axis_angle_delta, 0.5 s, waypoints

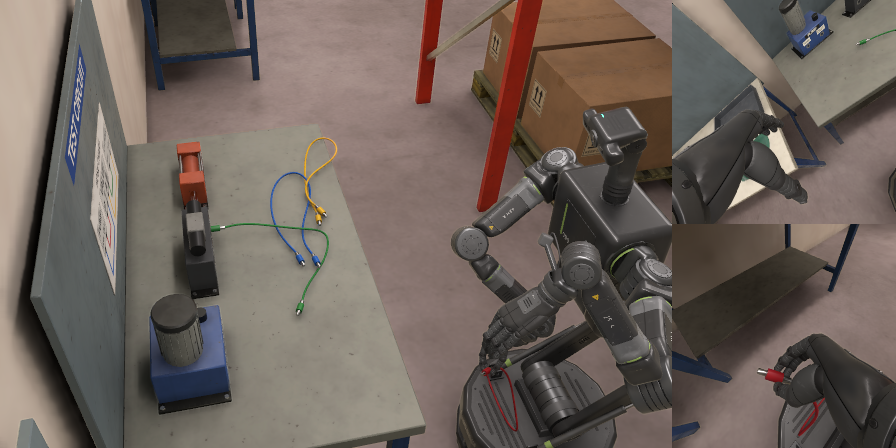R 268 45 617, 38 46 -80, 46 -85 -27, 11, tips 13 32 124, 24 58 126, 6 57 126, -10 43 56, -22 42 51. L 434 353 1191, -12 0 -99, -99 0 12, 96, tips 15 12 123, 21 -106 124, 4 -106 125, -13 -107 122, -28 -104 102. Base. Camera 977 1102 2264, -16 -72 -67, -98 21 1

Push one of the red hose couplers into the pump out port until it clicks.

right position: 0.0 0.0 0.1; gripper: 0.0; thumb: 0.5 2.2 -0.8; index: -0.2 -1.2 -0.5; middle: 0.0 -1.1 -0.5; ring: 0.0 0.0 0.0; little: 0.0 0.0 0.0
left position: 0.0 0.0 0.1
base: 0.0 0.0 0.0
